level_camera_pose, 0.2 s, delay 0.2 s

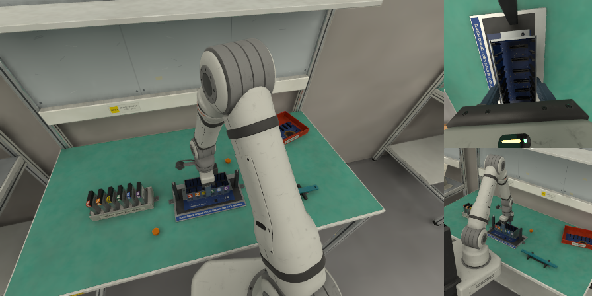R -61 706 458, 0 100 -1, -24 1 97, 67. Base. Camera 775, 0 73 68, 100 0 0
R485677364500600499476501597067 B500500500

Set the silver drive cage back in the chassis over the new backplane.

R485681364500600499476501597057
